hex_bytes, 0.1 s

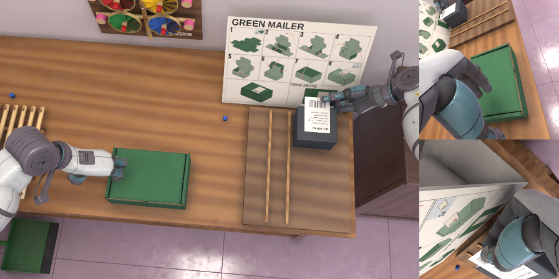R 352 1184 532, -99 13 0, 13 99 0, 0, tips 22 49 153, 25 66 154, 9 54 89. L -301 1079 266, -18 98 -2, -95 -18 -23, 72, tips 21 -12 154, 30 -104 155, 6 -104 155. Base. Camera 2100, 0 95 32, 100 0 0

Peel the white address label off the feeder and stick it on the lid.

7F87EB7FC800800800FFF8008008008008008008007FD7EF800800800800800800655800800800800800800800800800800800800
